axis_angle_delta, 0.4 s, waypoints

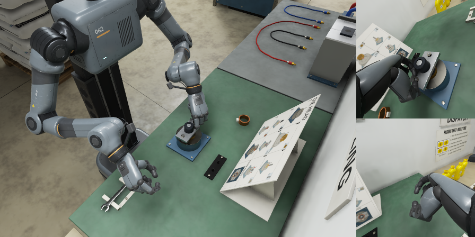R 570 -282 183, 51 50 -70, 71 -70 1, 9, tips 17 28 108, 26 64 109, 6 44 75, -13 40 66. L 478 48 93, 1 1 -100, -86 51 0, 4, tips 16 -32 107, 25 -61 108, 6 -44 70, -13 -40 62. Base. Camera 871 -519 918, -43 50 -76, 78 63 -3

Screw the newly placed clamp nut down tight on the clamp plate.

right position: 0.0 0.0 0.0; gripper: 0.9; thumb: 0.0 0.0 0.0; index: 0.0 0.0 0.0; middle: 0.0 0.1 0.0; ring: 0.0 0.0 0.0
left position: -0.1 0.1 0.0; rotation: 0.00 -0.01 1.00 28.1; gripper: 0.2; thumb: 0.0 -0.1 0.0; index: 0.0 0.0 0.0; middle: 0.0 0.0 -0.1; ring: 0.0 0.0 0.0
base: 0.0 0.0 0.0
